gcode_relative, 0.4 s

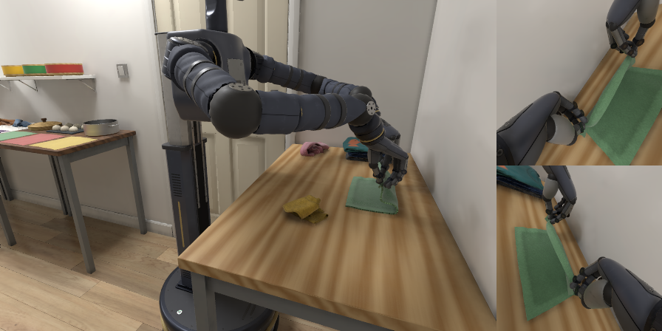R 578 -117 890, 0 0 -100, 78 62 0, 0, tips 18 51 120, 27 53 125, 3 58 125, -13 50 122, -27 52 109. L 592 97 889, 0 0 -100, -90 44 -1, 0, tips 15 -46 122, 24 -56 125, 4 -56 125, -12 -51 121, -28 -53 109. Base. Camera 513 -878 1172, -36 87 -32, 93 38 -2

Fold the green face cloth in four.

T1 G91 G1 X-30.0 Y2.3 Z-13.2 A-2.1 B2.3 C0.0 S0.0
T2 G91 G1 X-26.6 Y1.8 Z-13.3 A1.3 B3.0 C-0.2 S0.0
